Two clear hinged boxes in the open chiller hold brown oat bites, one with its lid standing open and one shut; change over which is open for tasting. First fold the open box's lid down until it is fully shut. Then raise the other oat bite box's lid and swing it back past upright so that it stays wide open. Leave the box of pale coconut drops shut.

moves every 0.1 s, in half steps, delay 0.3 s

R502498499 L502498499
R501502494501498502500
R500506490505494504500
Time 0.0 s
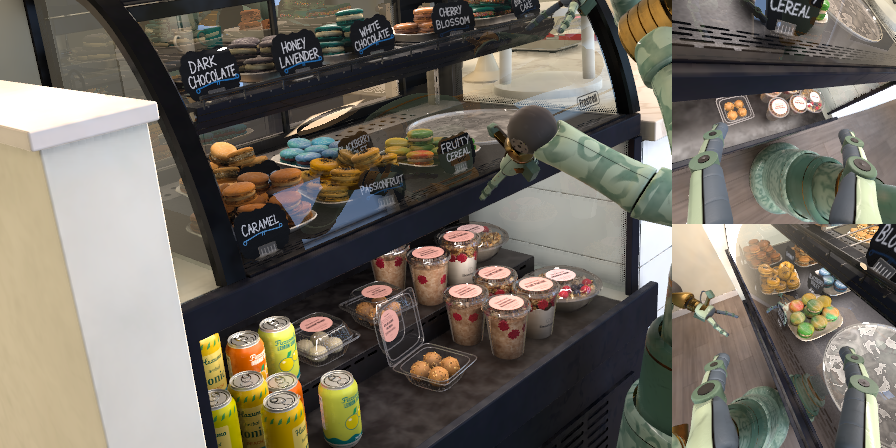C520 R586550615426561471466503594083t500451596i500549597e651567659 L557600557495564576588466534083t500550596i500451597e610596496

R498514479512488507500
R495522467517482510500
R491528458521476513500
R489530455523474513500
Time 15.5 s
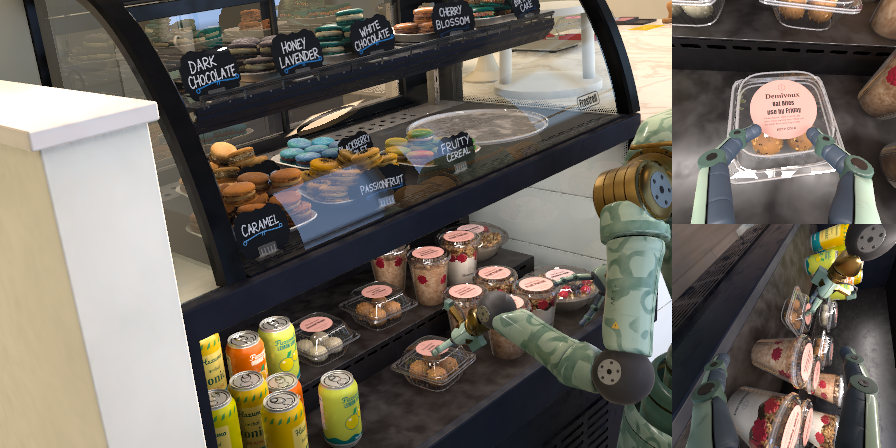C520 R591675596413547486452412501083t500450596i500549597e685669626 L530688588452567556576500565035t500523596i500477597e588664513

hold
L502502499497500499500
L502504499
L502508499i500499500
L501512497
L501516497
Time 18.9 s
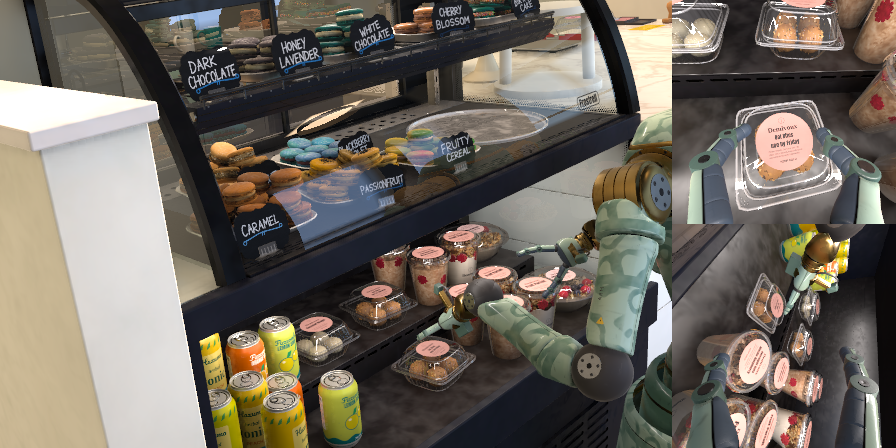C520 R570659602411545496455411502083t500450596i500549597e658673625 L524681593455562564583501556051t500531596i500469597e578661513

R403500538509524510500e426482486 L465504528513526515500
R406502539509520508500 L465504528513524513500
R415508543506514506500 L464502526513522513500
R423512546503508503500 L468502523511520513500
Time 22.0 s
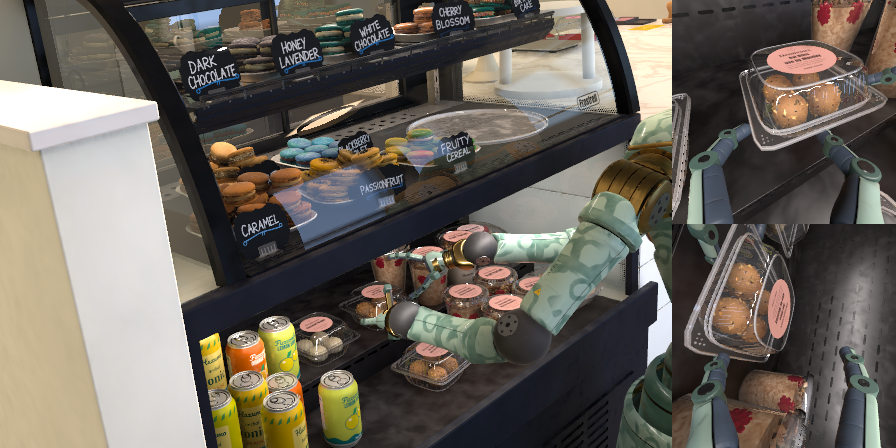C520 R515670634410536524464407502083t500450596i500549597e618655624 L502684615473540587596512524051t500531596i500469597e555654531

hold
R501496497 L508496504
R499496496 L513496508
R496496495 L515496508
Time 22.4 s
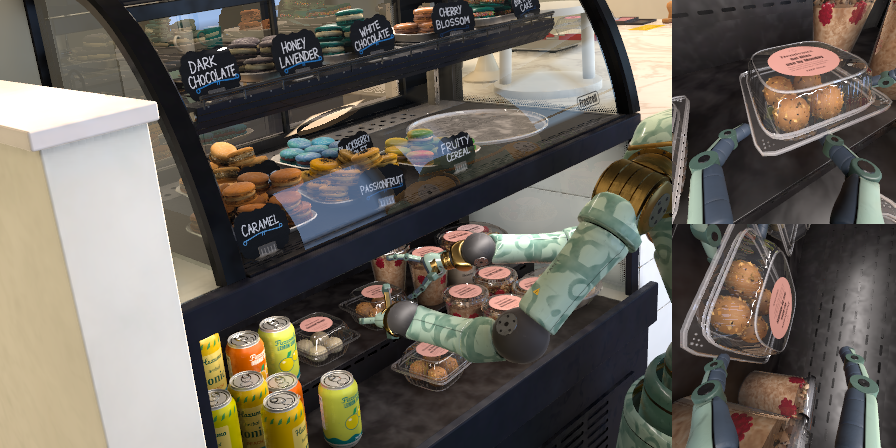C520 R515671635410536524464407502083t500450596i500549597e617655623 L502684615473540587596512524051t500531596i500469597e555654532

R496496495 L513498508
R496496493 L513498508
R496498493 L516498510
R496498493 L516498510i500506500
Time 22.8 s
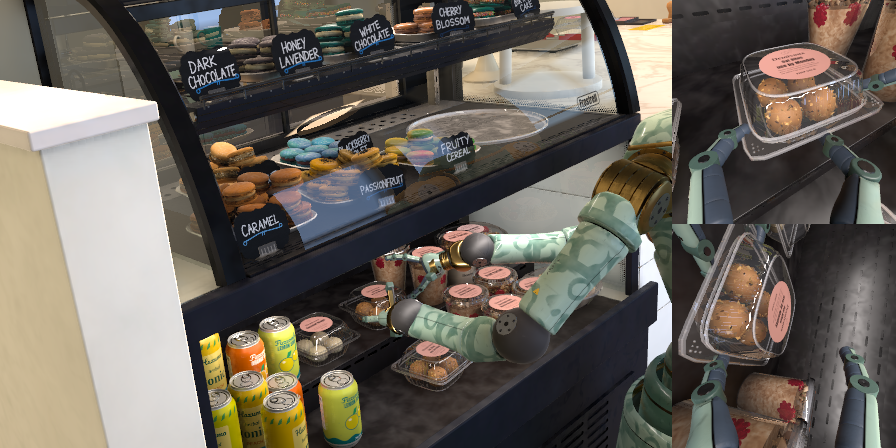C520 R514671634410536524463407502083t500450596i500549597e616654623 L504684617473540587596512524054t500531596i500467597e555654531

R496498493t500502501 L516498511i500511501
R494498494t500503501 L518498511i500515502
R493498492 L519498513i500520502
R492500490497502503500t500505502 L519498513i500526503
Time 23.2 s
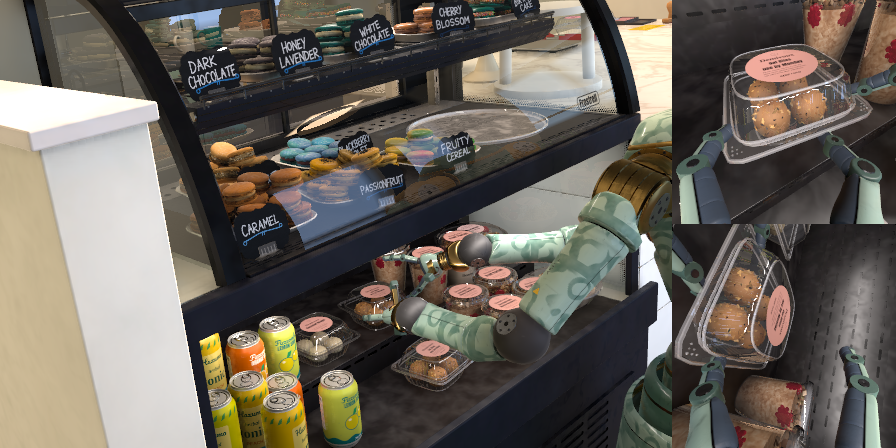C520 R513670633410536524463407501083t500448595i500549597e615653622 L506684618473540587596512525065t500531596i500455594e555654531

R492500490t500506503 L519498513i500532503
Rt500507503 Li500539503
Rt500508504 L513500508t500501500i500525507
Rt500509504 Lt500495500i500530507
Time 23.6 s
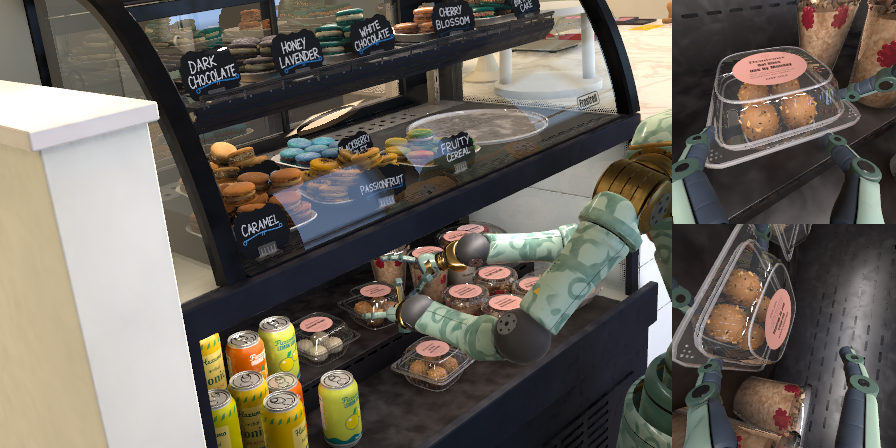C520 R512670633411537525461408500083t500446594i500549597e614652621 L508683620472540587596512525075t500531596i500445591e556655531

Rt500509504 Lt500489500i500538507
Rt500510504 L511500507500502500500
L509498508501500497500i500540508
Rt500510504 L508496510501498496500i500540508
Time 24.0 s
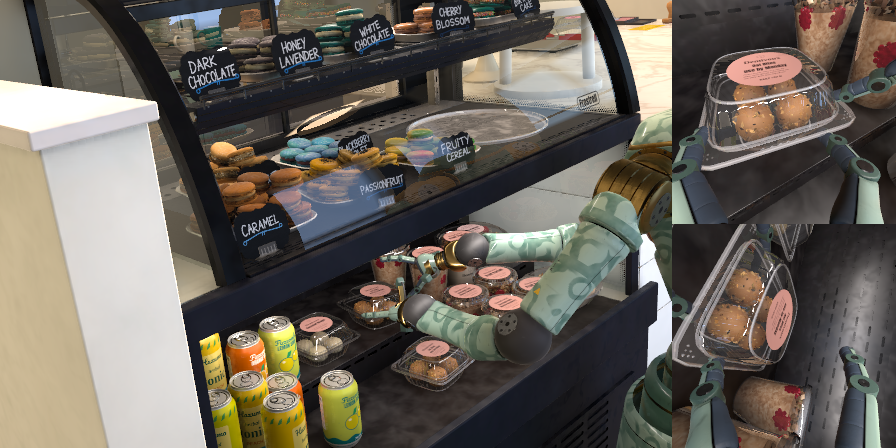C520 R512670632411538525461408500083t500447595i500549597e614651621 L508684620472540587596512525076t500529597i500442590e556655531

Rt500510503 L508494510502498493500t500494499
L509492510503500491500
L509490510505500490500
L509488510505500490500
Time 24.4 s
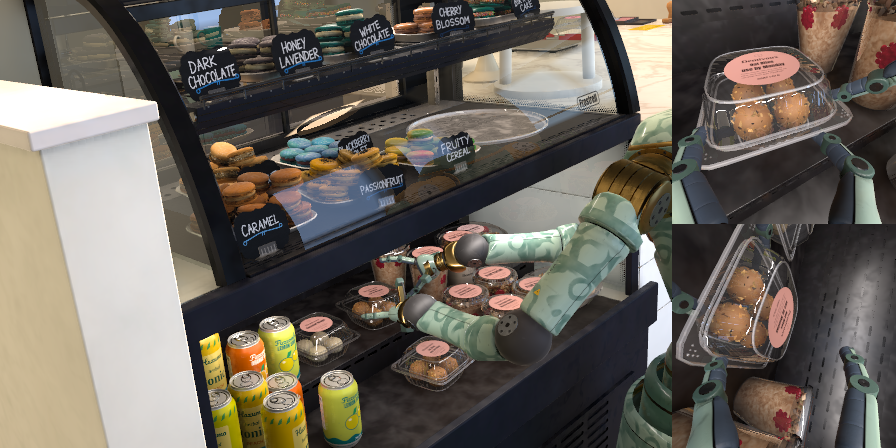C520 R512671633411538525461408500083t500450596i500549597e614651621 L508684620471541587596509527074t500526597i500441590e556655531

L509488510504500488500
L509488510506500487500
L509488510506500487500
Rt500504501 L509490510506500485500
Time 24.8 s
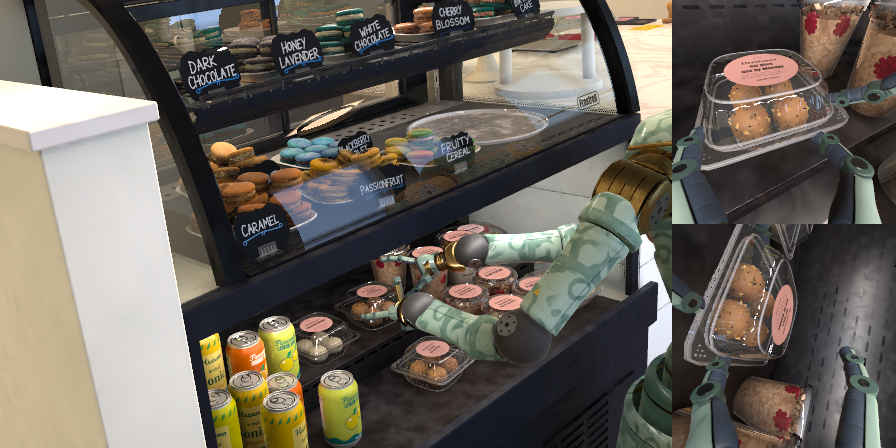C520 R512671633411537525461408500083t500453597i500549597e614652621 L508683620473541587596502529074t500524597i500440589e556655531

Rt500502501 L510488511506500485500
Rt500499501 L510488511506500485500
Rt500500501 L511492509505502490500
Rt500500501
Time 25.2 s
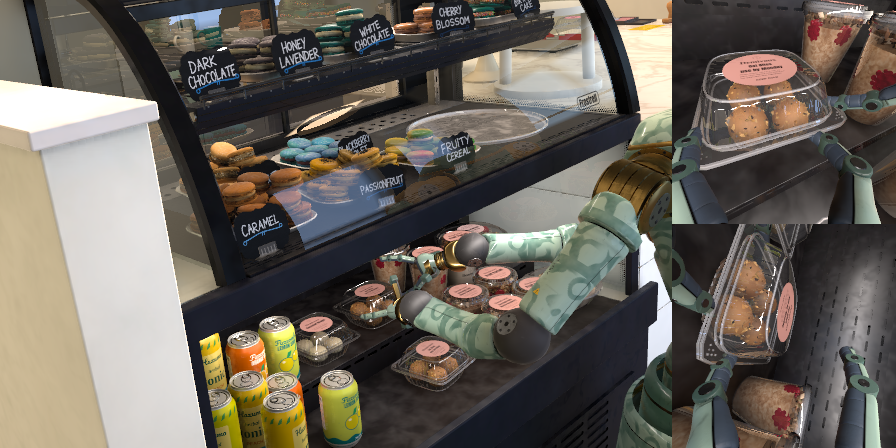C520 R512671633411537525461408500083t500455598i500549597e614652621 L508681620475540588595495530074t500524597i500439589e555655531

Rt500501500 L511494509503502495500
Rt500501500
Rt500501500
Rt500501500 L509496508
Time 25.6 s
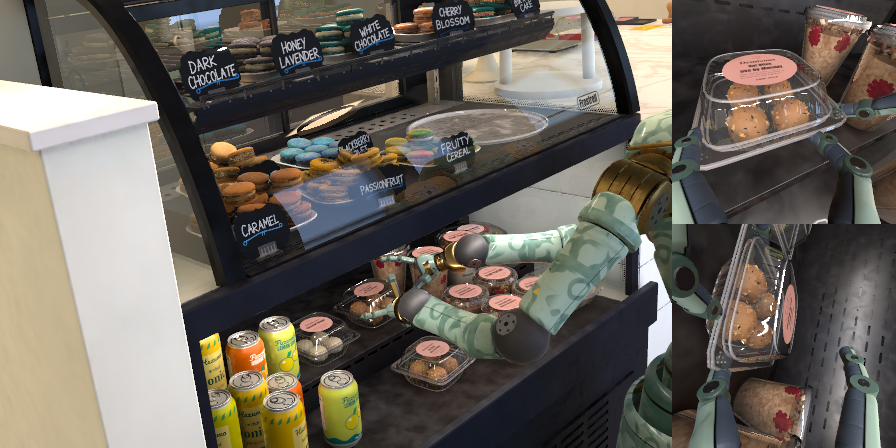C520 R512671632411537525462407501083t500451597i500549597e614652621 L508681620475540588595491530073t500524597i500439589e555655532

R499500492 L509498508500504500500
R500504494t500501500 L509502508500504506500
R501508496 L508506506497506511500
R503510495 L506510504495508516500
R503510497 L504510505494508519500
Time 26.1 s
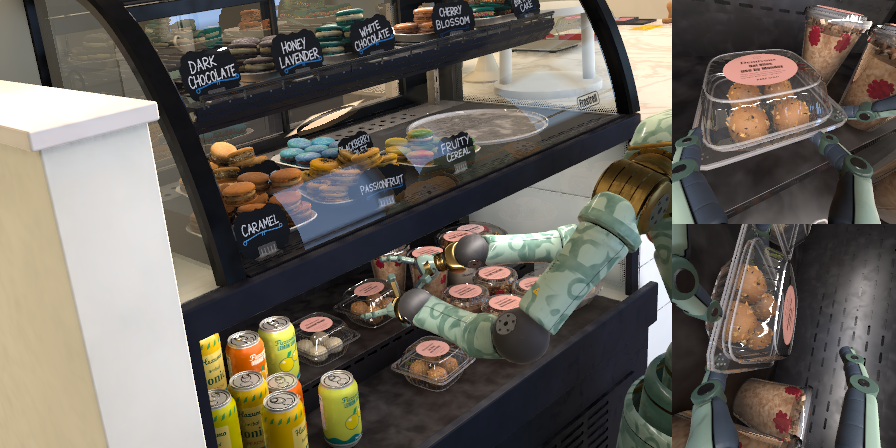C520 R512671632410537525462407501083t500450596i500549597e614652620 L508681620475540588595493530074t500524597i500439589e555655532

R504510499494500502500t500504502 L503510501495506516500
R506506500493500498500 L494506496497504511500
R509502501492502494500t500506503 L487502487498504507500i500536505
R509502503494502494500 L482500483i500533503
